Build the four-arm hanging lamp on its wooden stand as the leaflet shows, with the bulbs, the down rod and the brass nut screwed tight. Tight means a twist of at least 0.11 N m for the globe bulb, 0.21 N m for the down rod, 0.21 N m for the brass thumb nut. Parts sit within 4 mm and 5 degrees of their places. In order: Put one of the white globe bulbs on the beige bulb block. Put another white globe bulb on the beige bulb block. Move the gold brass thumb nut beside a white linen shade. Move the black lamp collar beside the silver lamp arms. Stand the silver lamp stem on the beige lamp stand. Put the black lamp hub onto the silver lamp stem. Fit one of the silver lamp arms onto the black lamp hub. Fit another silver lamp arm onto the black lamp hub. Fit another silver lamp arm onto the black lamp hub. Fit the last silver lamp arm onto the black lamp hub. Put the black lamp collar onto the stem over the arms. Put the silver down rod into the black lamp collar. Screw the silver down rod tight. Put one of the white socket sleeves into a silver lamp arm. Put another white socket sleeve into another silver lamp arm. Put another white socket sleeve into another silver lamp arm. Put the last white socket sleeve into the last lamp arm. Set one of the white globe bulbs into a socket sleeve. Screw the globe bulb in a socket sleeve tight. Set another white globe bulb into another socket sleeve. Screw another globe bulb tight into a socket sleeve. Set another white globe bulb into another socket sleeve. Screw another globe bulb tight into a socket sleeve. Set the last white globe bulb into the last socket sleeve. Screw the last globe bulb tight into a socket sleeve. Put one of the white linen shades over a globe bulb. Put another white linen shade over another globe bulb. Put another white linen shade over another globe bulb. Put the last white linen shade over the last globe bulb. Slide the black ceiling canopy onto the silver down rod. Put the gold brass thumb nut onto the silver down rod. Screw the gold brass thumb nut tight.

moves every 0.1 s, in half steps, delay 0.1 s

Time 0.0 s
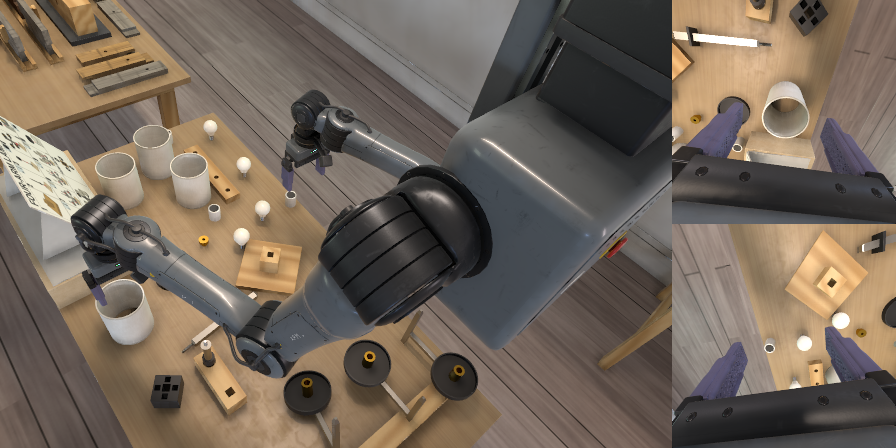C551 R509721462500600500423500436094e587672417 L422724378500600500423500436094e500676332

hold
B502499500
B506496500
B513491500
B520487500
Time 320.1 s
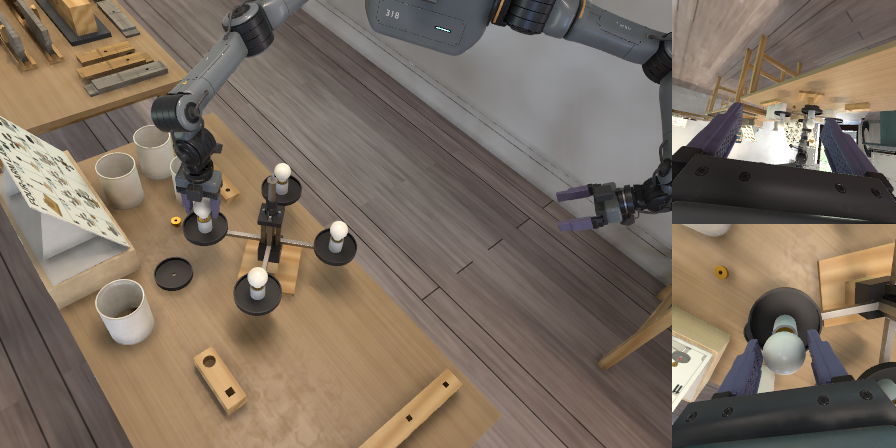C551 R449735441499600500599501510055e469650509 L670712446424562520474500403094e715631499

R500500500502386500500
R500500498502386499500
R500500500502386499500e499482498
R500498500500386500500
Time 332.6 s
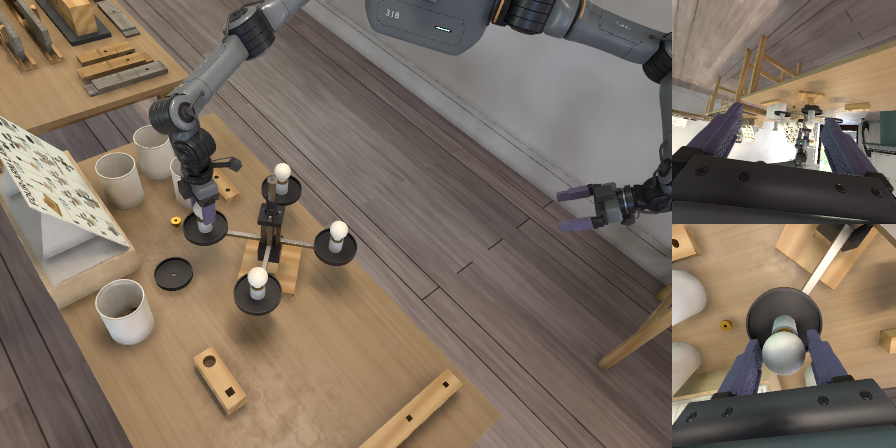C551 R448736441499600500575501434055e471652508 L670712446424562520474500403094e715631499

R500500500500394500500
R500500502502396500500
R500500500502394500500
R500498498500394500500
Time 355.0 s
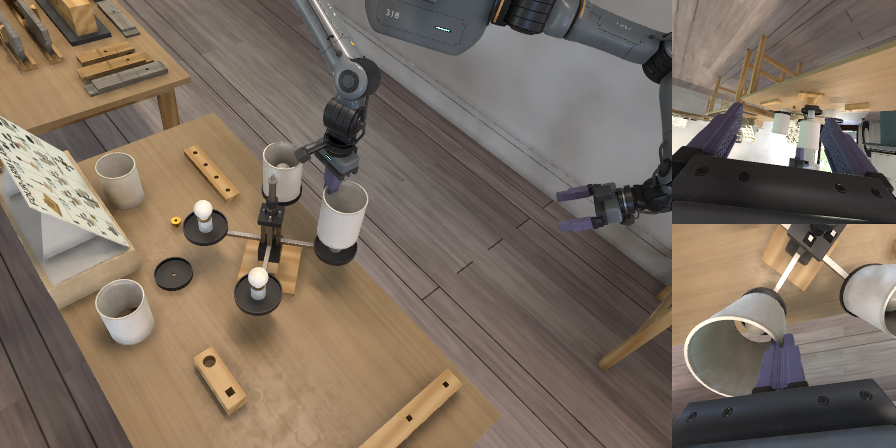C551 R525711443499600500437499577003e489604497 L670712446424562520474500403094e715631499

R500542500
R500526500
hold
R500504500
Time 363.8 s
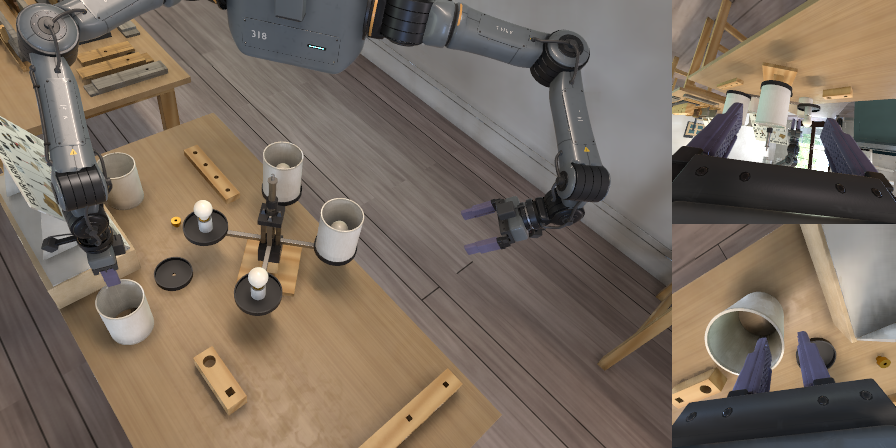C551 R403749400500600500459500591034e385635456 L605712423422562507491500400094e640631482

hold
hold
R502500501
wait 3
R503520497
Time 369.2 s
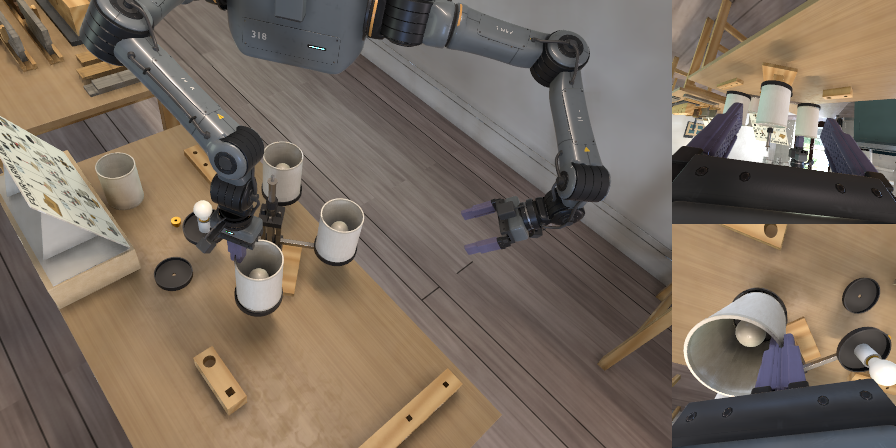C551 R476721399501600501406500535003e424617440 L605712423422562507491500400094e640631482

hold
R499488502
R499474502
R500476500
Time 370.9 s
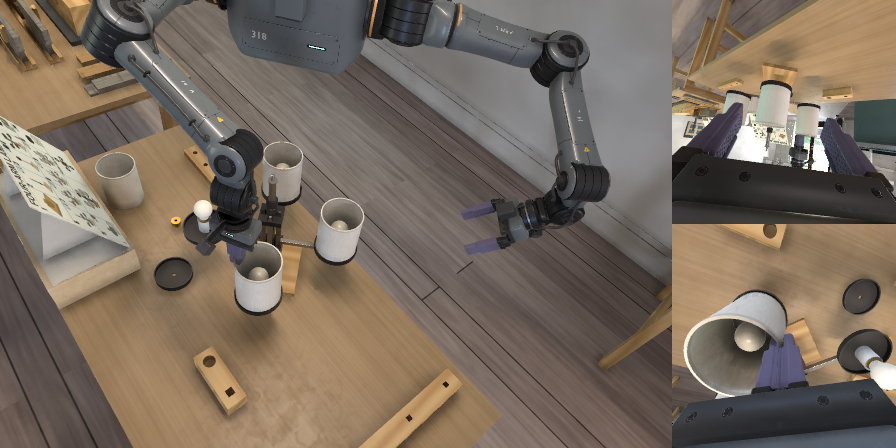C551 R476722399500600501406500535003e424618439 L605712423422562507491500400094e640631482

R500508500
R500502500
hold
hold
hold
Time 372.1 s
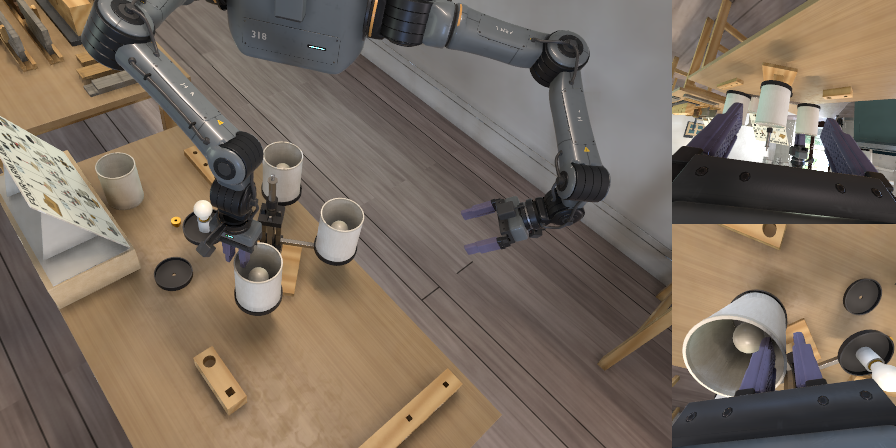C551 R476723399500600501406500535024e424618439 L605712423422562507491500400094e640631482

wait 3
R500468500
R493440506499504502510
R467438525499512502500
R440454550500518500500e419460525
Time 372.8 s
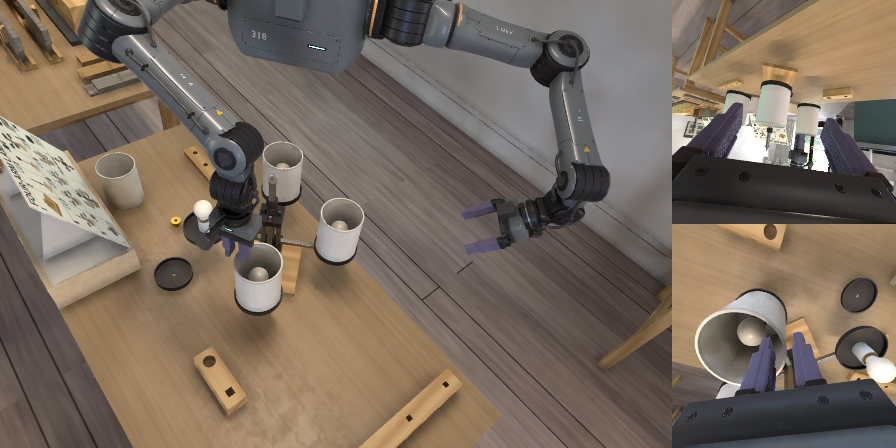C551 R475715400499600500407500537024e419612441 L605712423422562507491500400094e640631482

R419472569501524498500e401468535
R409492576500526500500e394490540
R409516576502528501500e398512542
R409534576502528501500e407516546
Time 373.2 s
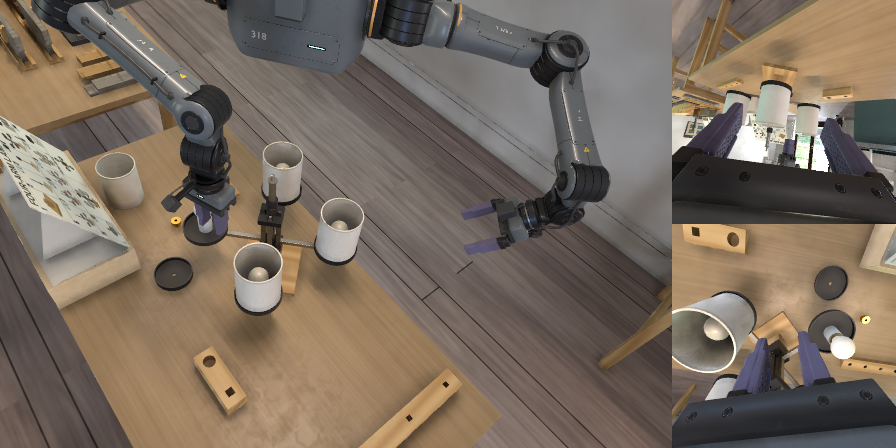C551 R457710415500600499416500553034e397609450 L605712423422562507491500400094e640631482

R409544576500528500500
R412546575500528500500
R413546573502526501500
R413546573502526501500
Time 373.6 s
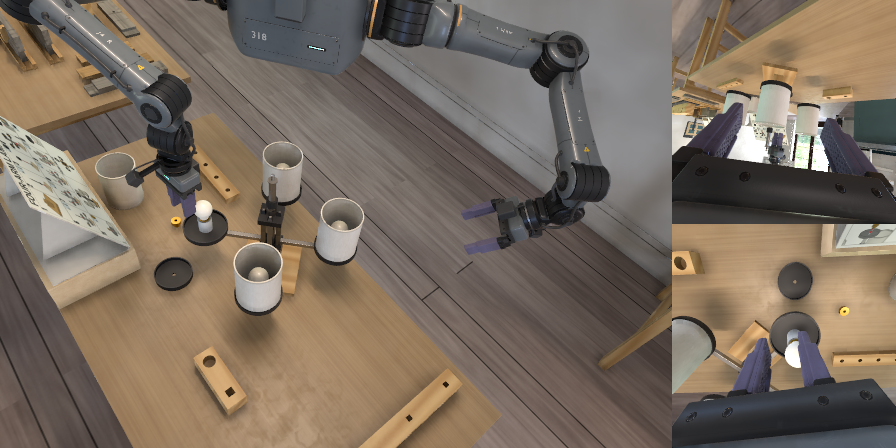C551 R437720432500600500429500570034e378615463 L605712423422562507491500400094e640631483

R413544573500528500500e419542584
R412544575500528500500e422546597
R412546575500526500500e427550610
R410546574500526500500e435546620
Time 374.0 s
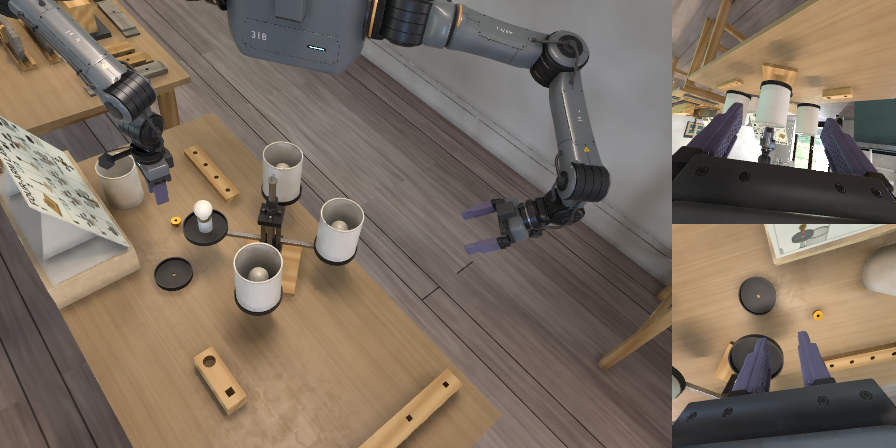C551 R418730448500600500445500584034e361625484 L605712423422562507491500400094e640631483

R411544572500528500500e450542627
R413544573500528500500e463532626
R413544573500526500500
R414544571500526500500
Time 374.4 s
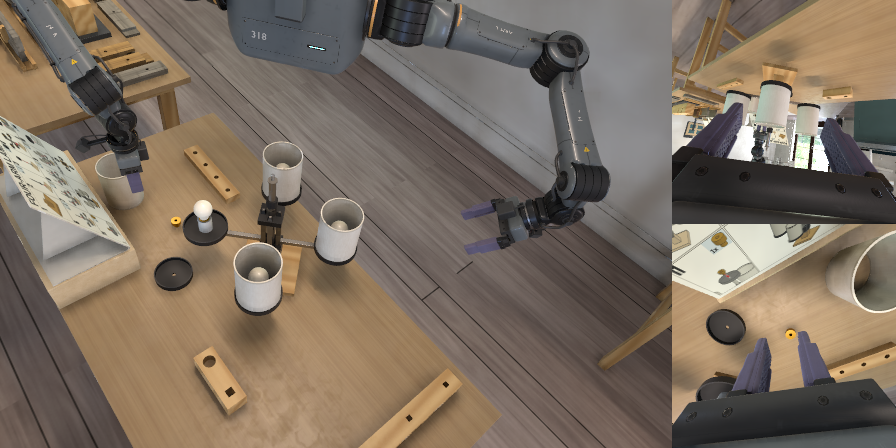C551 R398739465501600500464500593034e352632512 L605712423422562507491500400094e640631482

R420540565499524502500
R433534558499520502500
R452524540500516500500
R469516526500510500500
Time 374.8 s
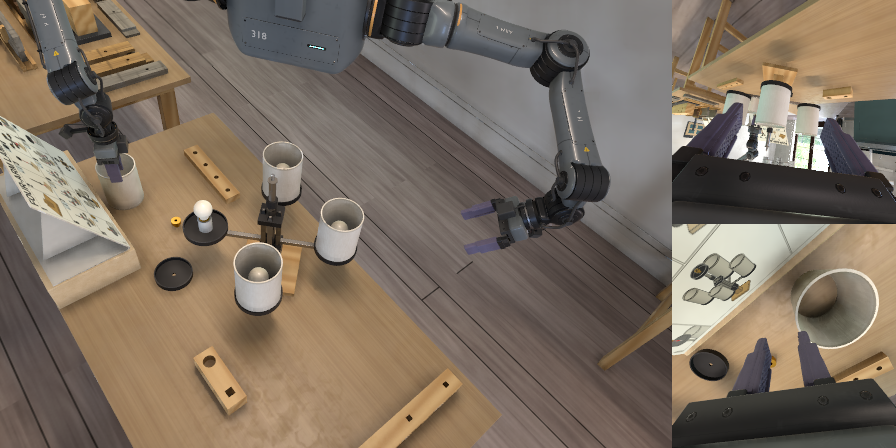C551 R382748479500600500480500598034e352632530 L605712423422562507491500400094e640631482

R484508511
R497502503500502500500
hold
hold
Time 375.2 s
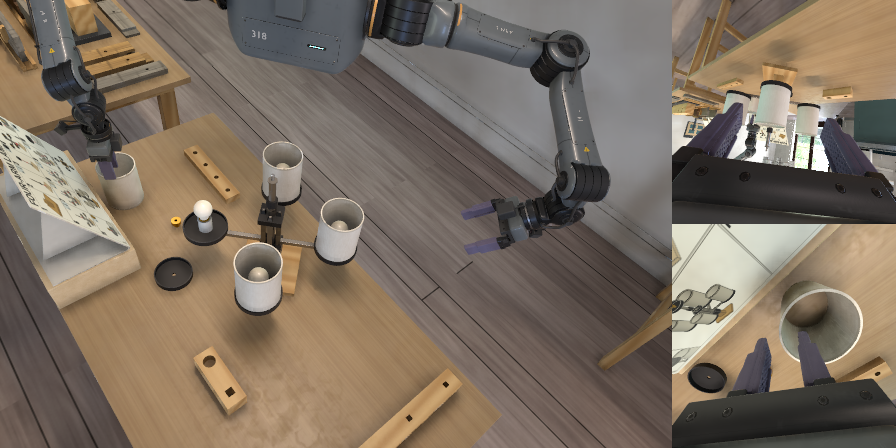C551 R379749481500600500484500599034e352632531 L605712423422562507491500400094e640631482

R499522497
R501542494
R502546495
R503542499e502518477
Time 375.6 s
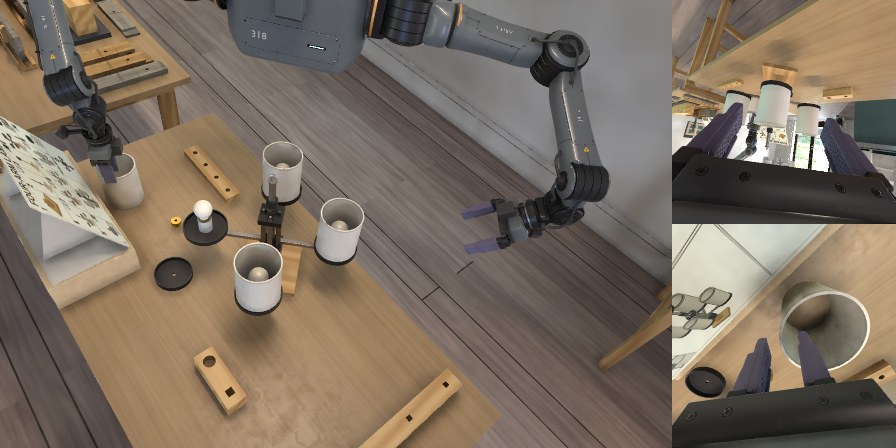C551 R379755480500600500484500599034e352634525 L605712423422562507491500400094e640631482

R499526502
hold
R499498497
R501498498500500500466
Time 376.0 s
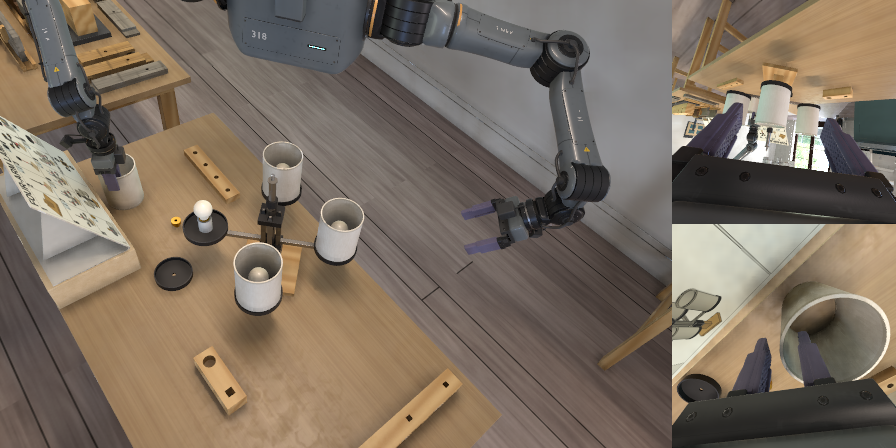C551 R379760480500600500484500599034e352636524 L605712423422562507491500400094e640631482

hold
R500500500
hold
hold
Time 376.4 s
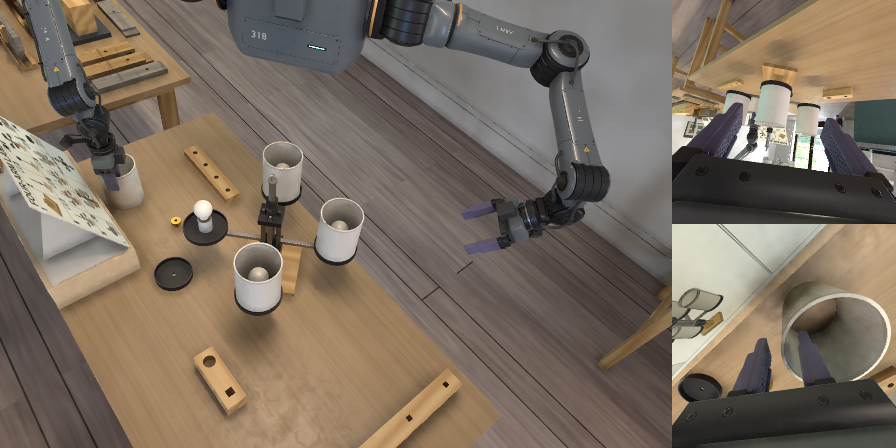C551 R379760480500600500484500599029e352636524 L605712423422562507491500400094e640631482

hold
hold
hold
hold
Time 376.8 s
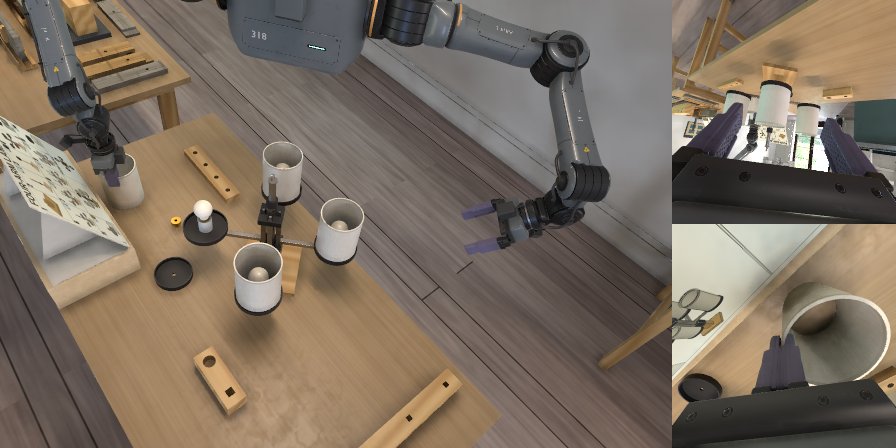C551 R379760480500600500484500599003e352636524 L605712423422562507491500400094e640631482

hold
R500474500
R503446497
R517436486500504500500
R536434472500508500500
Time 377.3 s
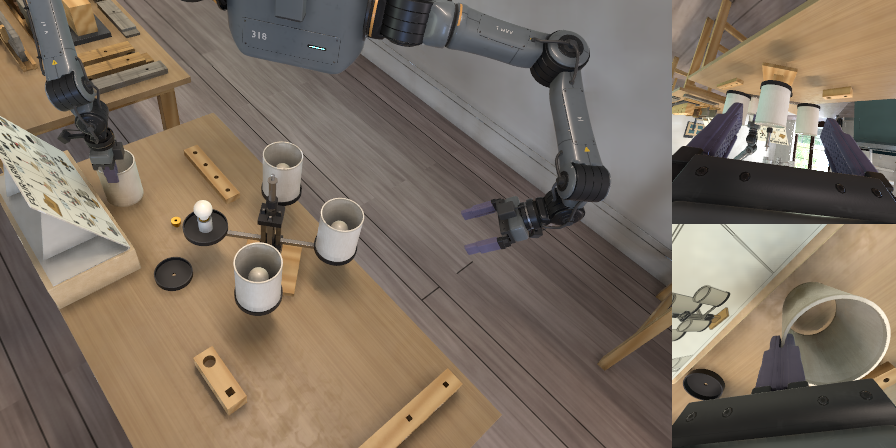C551 R380752479500600500484500599003e352633529 L605712423422562507491500400094e640631482

R554426458500512500500
R567420449502516501500
R570418446502518501500
R573416445500518500500
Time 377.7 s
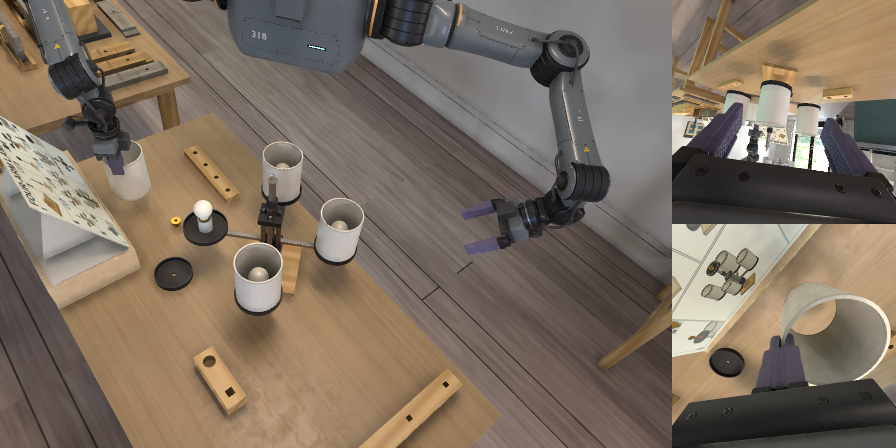C551 R392735470500600500494500600003e351632519 L605712423422562507491500400094e640631482

R573416445501516498500e510478410
R573416445503516499500
R572414442502518501500e524450397
R573416445500518500500e533424401
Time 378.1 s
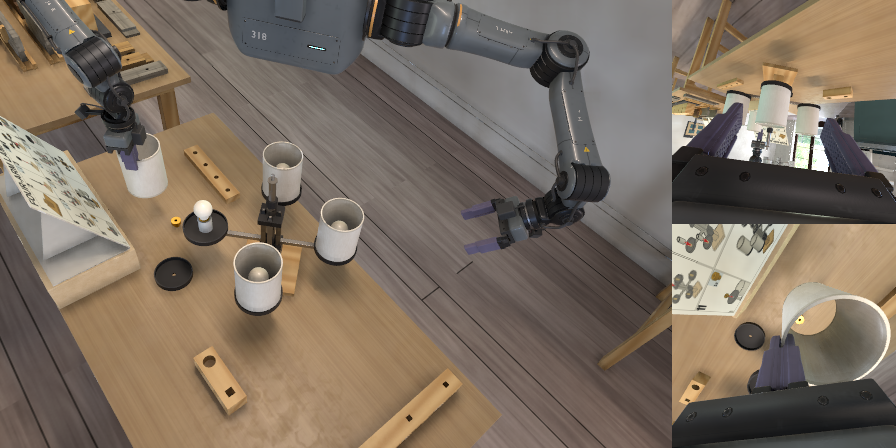C551 R408716458500600500508500600003e355625499 L605712423422562507491500400094e640631482

R573416445500516500500e546400407
R572416447501516498500e557392421
R570416446501518498500e566392435
R571424444500518500500e568410441
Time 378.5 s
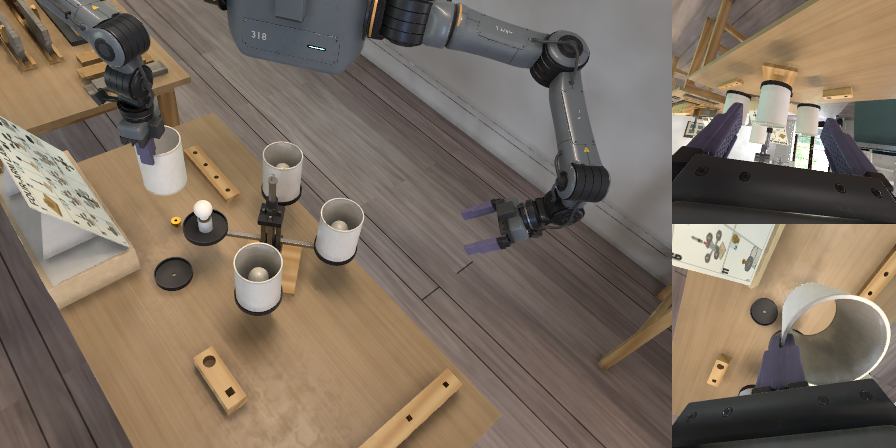C551 R424698446500600500521500598003e367602481 L605712423422562507491500400094e640631482

R580454439500518500500e572450431
R583492436501516498500e574484423
R565536452501512498500e559514432
R539568471498508499500e536534448
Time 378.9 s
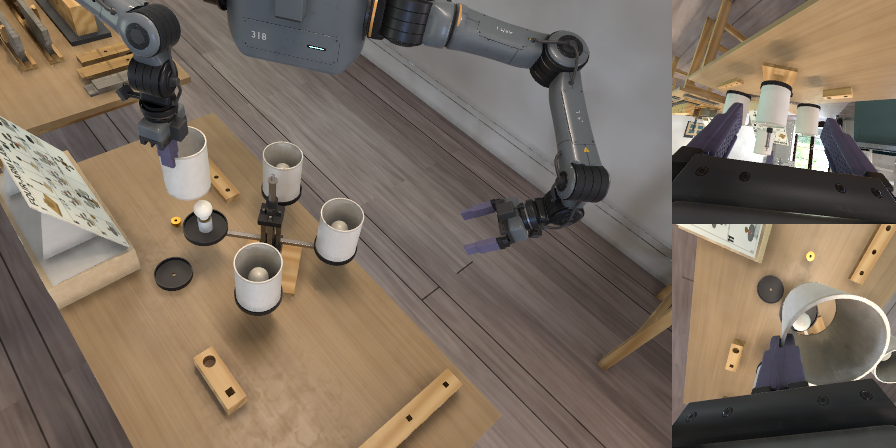C551 R441691432500600500533500594003e382597465 L605712423422562507491500400094e640631482

R516584489e518546464
R502586496e505560474
R498578499e497560481
R499564502e499548487
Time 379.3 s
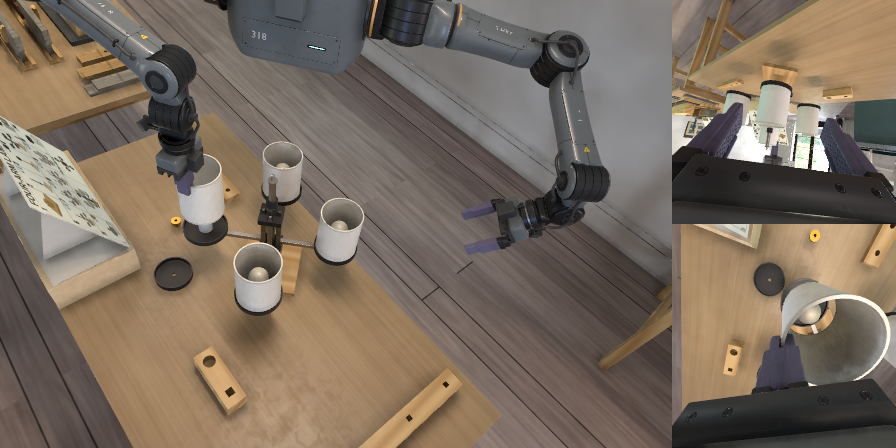C551 R444709430500600500535500594003e385609458 L605712423422562507491500400094e640631482

R499542502500500500500e501526492
R497524501
R498510499
hold
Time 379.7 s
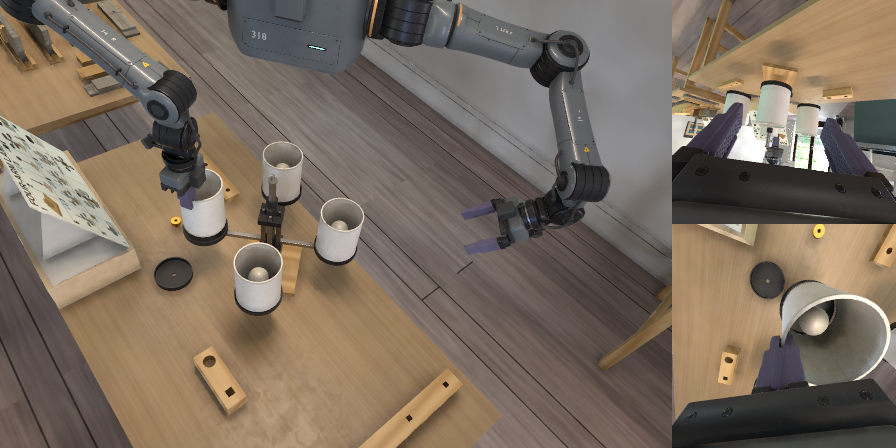C551 R444717430500600500535500594003e385613457 L605712423422562507491500400094e640631482

hold
hold
R501510498501500498500
R502520496
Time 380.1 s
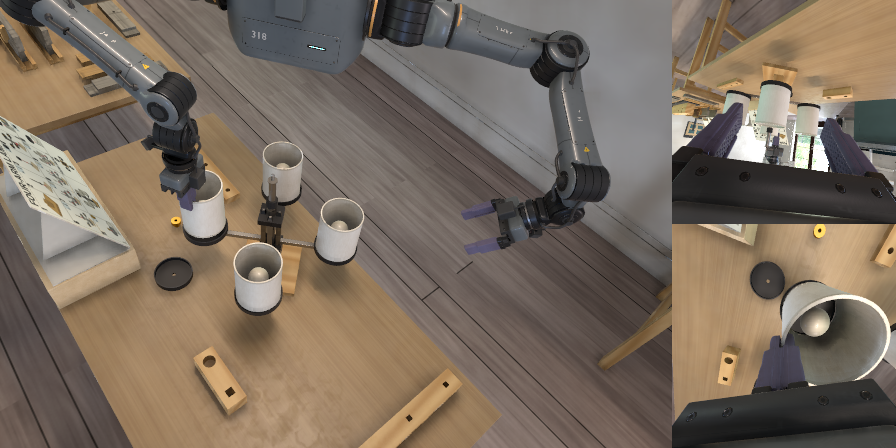C551 R444718430501600500535500594003e385613457 L605712423422562507491500400094e640631482

R502522496
R501518498
hold
hold
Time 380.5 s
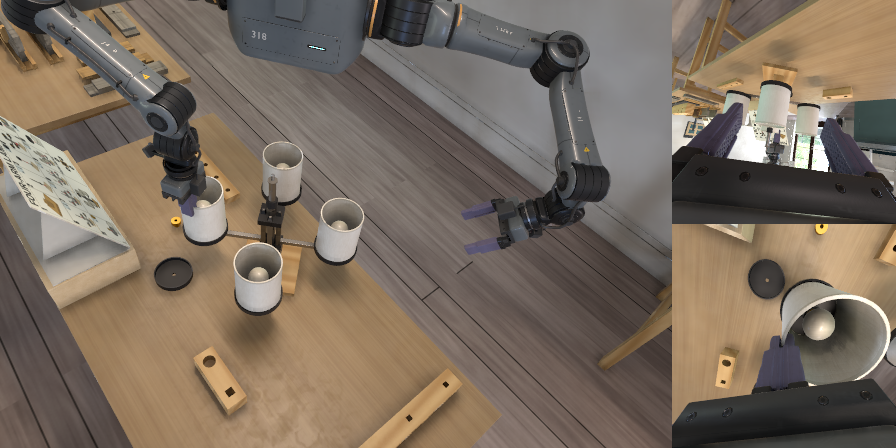C551 R444722429501600500535500593003e386616456 L605712423422562507491500400094e640631482

hold
R500506500
R500510500
hold
hold
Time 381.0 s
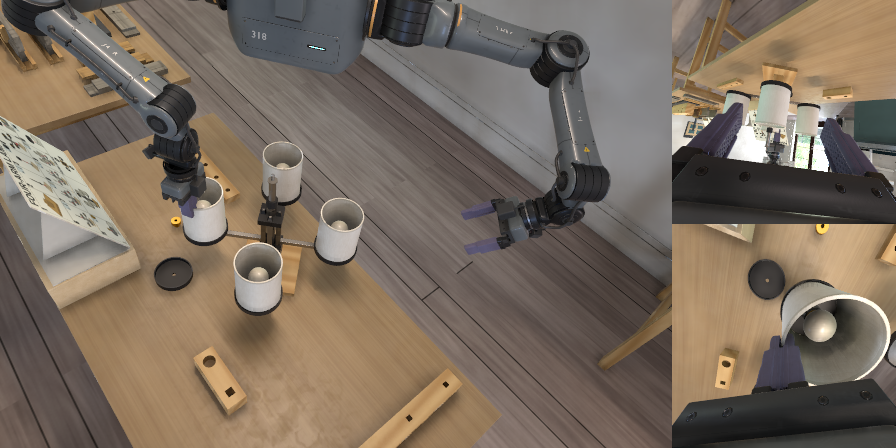C551 R444723429501600500535500594003e386617456 L605712423422562507491500400094e640631482

hold
R499502502500500500521
hold
hold
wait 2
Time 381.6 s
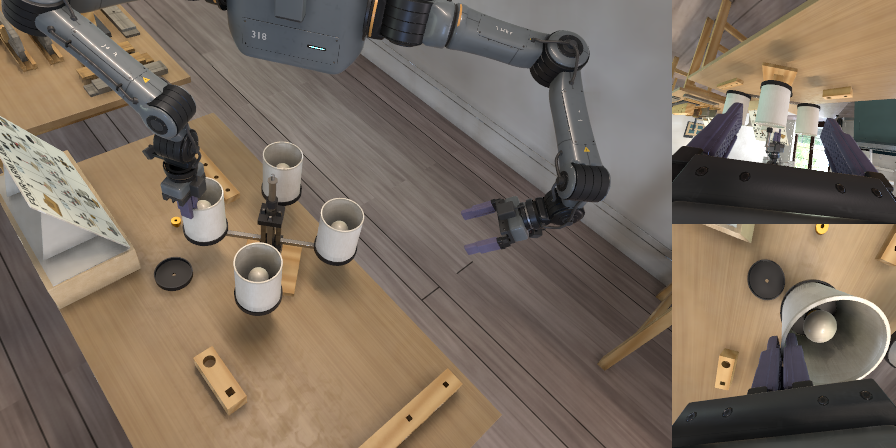C551 R444723430501600500535500593023e386617456 L605712423422562507491500400094e640631482

hold
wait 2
R501470498
R495440496500500500504
R472430483500502500500e480454526
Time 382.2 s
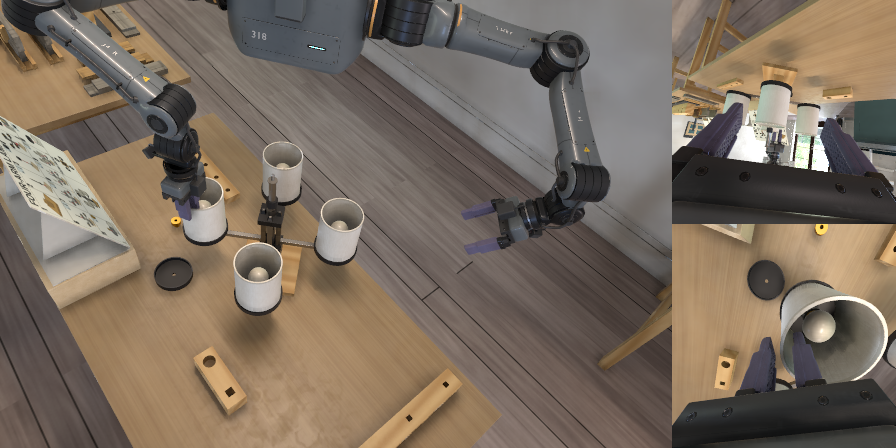C551 R444719429501600500535500594024e384613457 L605712423422562507491500400094e640631482

R447438472502506501500e472458533
R423470461502510501500e467482534
R414512457500510500500e468508527
R439562470500510500500e482536507
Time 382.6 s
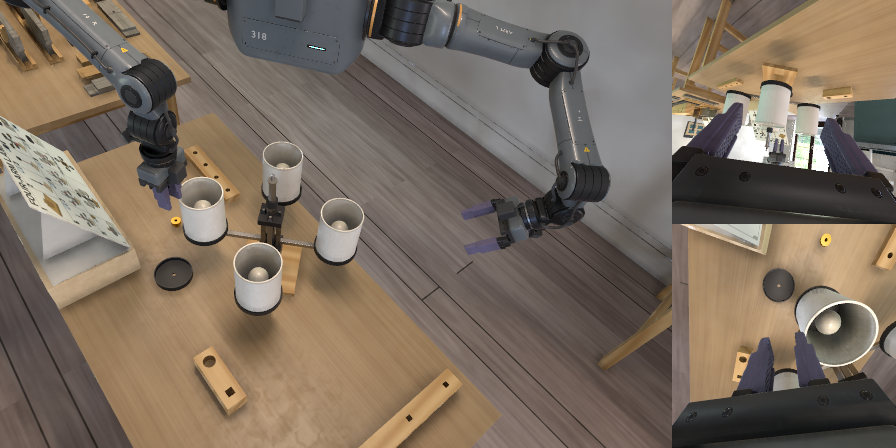C551 R431709423501600501540499592028e378609464 L605712423422562507491500400094e640631482

R470600484500510500500e499556487
R488618492499510502500e510566478
R492622494499508502500e512578479
R491620496497508501500e510588487
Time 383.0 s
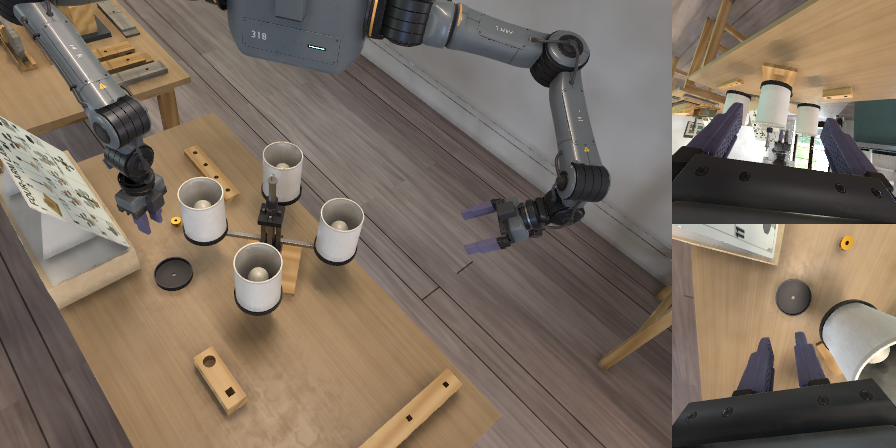C551 R424731419500600501547499588028e379623460 L605712423422562507491500400094e640631483

R491620496497510501500
R493622497500510500500
R494618495498508499500
R494610495498508499500e523586502
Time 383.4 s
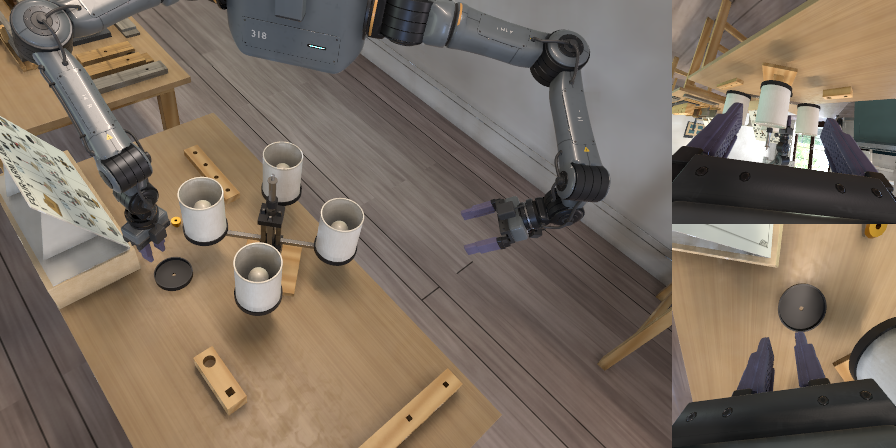C551 R422757418500600501553499585028e384641458 L605712423422562507491500400094e640631482

R493600497497508501500
R496576498497506501500
R499550497500504500500
R499524497
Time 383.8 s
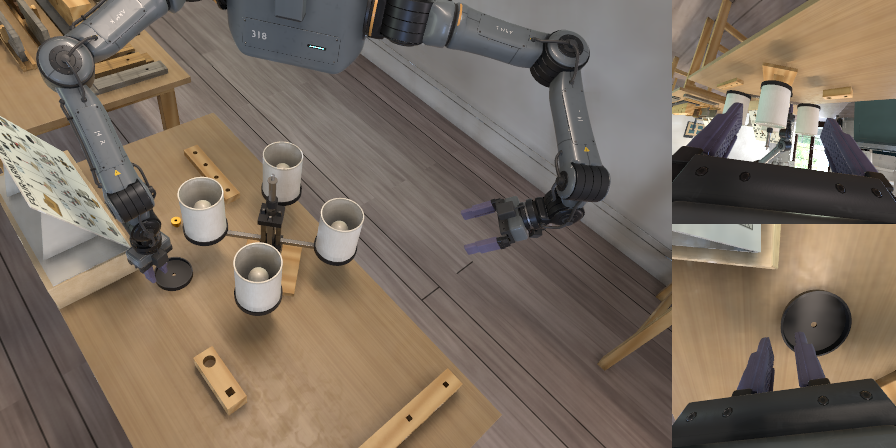C551 R420776417500600500557500582028e389654458 L605712423422562507491500400094e640631482

hold
hold
R503516499498500499500
R503530497
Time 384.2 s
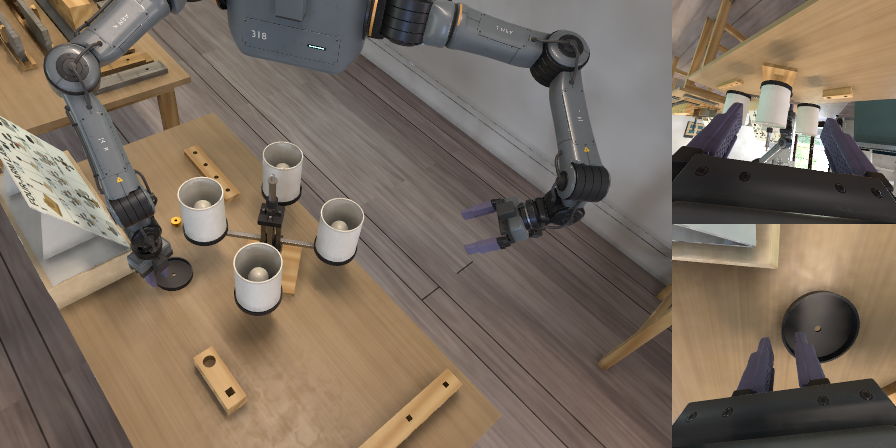C551 R420779417500600500558500582028e390656458 L605712423422562507491500400094e640631482

R504534500
R500530500
R500518500
hold
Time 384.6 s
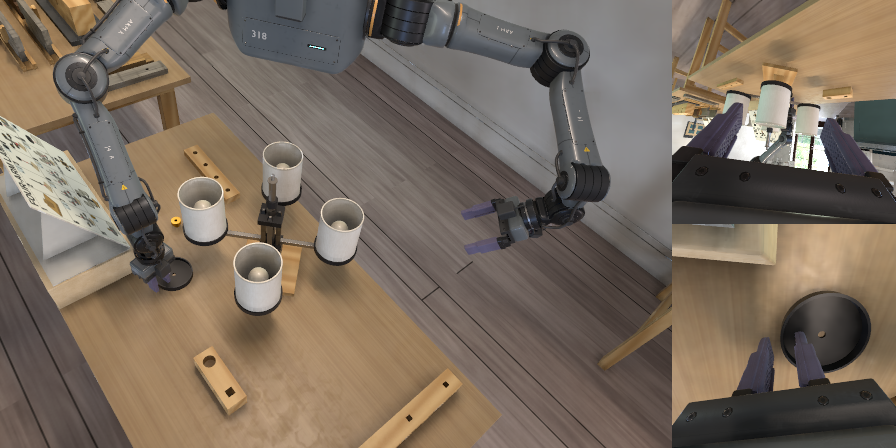C551 R420786417500600500558500582028e393660458 L605712423422562507491500400094e640631482

hold
R499498497499500502472
hold
R500500500
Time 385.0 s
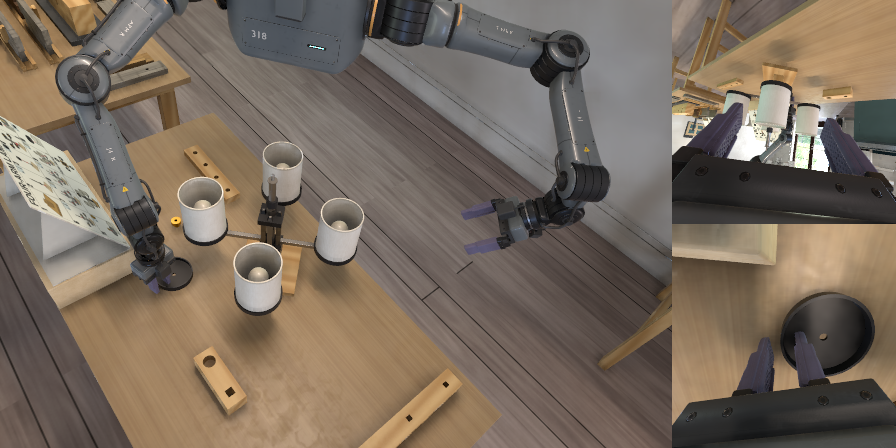C551 R420786417500600500557500582028e393660458 L605712423422562507491500400094e640631482

hold
hold
hold
hold
